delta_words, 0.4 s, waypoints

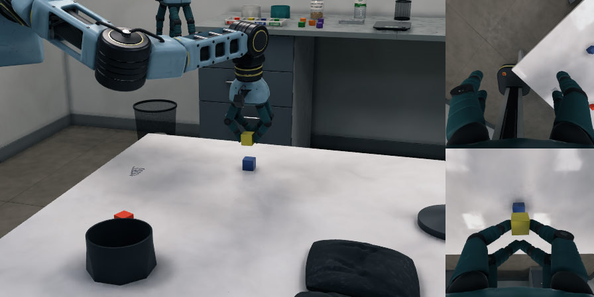R 59 426 1325, 4 99 14, -95 0 30, 18, tips 19 -17 130, 19 18 131, -19 5 126, -19 -5 126. L -121 249 1575, 0 100 0, 46 0 -89, 112, tips 19 66 131, 19 -66 131, -19 -66 131, -19 66 131. Camera 505, 0 33 94, 100 1 0

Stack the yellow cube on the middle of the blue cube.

R down 3 cw 1 close 15t500525488i500460474m500476483r500524483 L right 0 tipaway 0
